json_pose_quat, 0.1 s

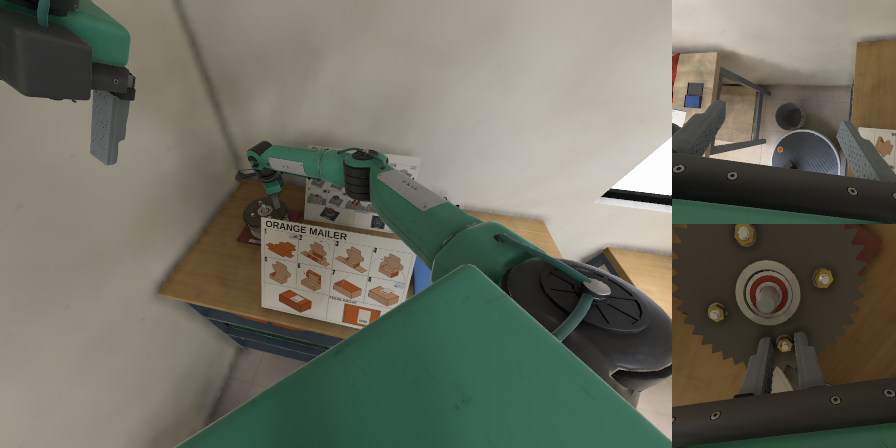R 787 -153 114, 1 -1 -100, 100 -8 1, 21. L 379 100 619, 10 59 -81, 64 -66 -40, 110. Base. Head -30 49. Camera 124 -39 716, 57 -33 -75, -50 -87 0
{"right": {"position": [0.787, -0.153, 0.114], "rotation": [0.004, 0.733, 0.680, 0.000], "gripper": 0.021}, "left": {"position": [0.379, 0.100, 0.619], "rotation": [0.274, -0.897, -0.312, -0.149], "gripper": 0.110}, "base": [0.000, 0.000, 0.000], "head": [-0.520, 0.851]}

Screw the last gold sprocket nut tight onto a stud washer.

{"right": {"position": [0.788, -0.152, 0.114], "rotation": [0.003, 0.539, 0.843, -0.003]}, "head": [-0.518, 0.851]}
